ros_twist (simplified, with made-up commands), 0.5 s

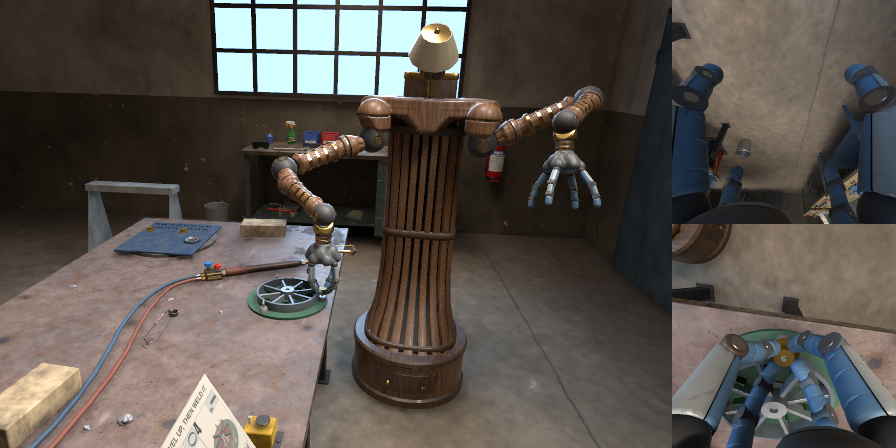R 689 -332 812, 0 0 -100, 86 -52 0, 24, tips 0 -20 178, 23 -4 179, 4 23 179, -23 4 179. L 551 480 1162, 32 4 -95, -75 61 -23, 195, tips 0 110 179, 110 0 179, 0 -110 179, -110 0 179. Base. Camera 2228 -8 1571, -94 -17 -31, -19 98 3

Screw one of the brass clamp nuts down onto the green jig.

right_twist: {linear: {x: 0.000, y: 0.000, z: 0.000}, angular: {x: 0.00, y: 0.00, z: -0.87}}
right_gripper: {position: 0.009}
right_thumb: {thumb_x: 0.000, thumb_y: 0.000, thumb_z: 0.000}
right_index: {index_x: 0.000, index_y: 0.000, index_z: 0.000}
right_middle: {middle_x: 0.000, middle_y: 0.000, middle_z: 0.000}
right_ring: {ring_x: 0.000, ring_y: 0.000, ring_z: 0.000}
left_twist: {linear: {x: 0.000, y: 0.000, z: 0.000}, angular: {x: 0.00, y: 0.00, z: 0.00}}
left_gripper: {position: 0.195}
left_thumb: {thumb_x: 0.000, thumb_y: 0.000, thumb_z: 0.000}
left_index: {index_x: 0.000, index_y: 0.000, index_z: 0.000}
left_middle: {middle_x: 0.000, middle_y: 0.000, middle_z: 0.000}
left_ring: {ring_x: 0.000, ring_y: 0.000, ring_z: 0.000}
cmd_vel: {linear: {x: 0.000, y: 0.000}, angular: {z: 0.000}}
